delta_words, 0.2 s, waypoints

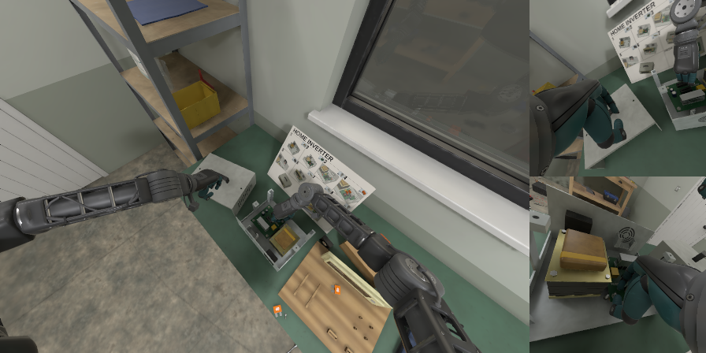R 79 794 245, 3 100 -8, -98 1 -18, 4, tips 17 33 106, 18 61 108, 7 44 74, -10 40 66. L -189 597 293, -1 100 0, -52 0 -85, 6, tips 18 -32 106, 18 -62 108, 7 -43 74, -10 -40 66. Base. Head 11 59. Camera 827, 0 86 52, 100 0 0

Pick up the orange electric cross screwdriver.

R up 20 tipaway 1 tipright 1 open 1t500500500i500500500m500500500r500500500 L open 1t500499500i500500500m500500500r500500500 B500500500 E504501
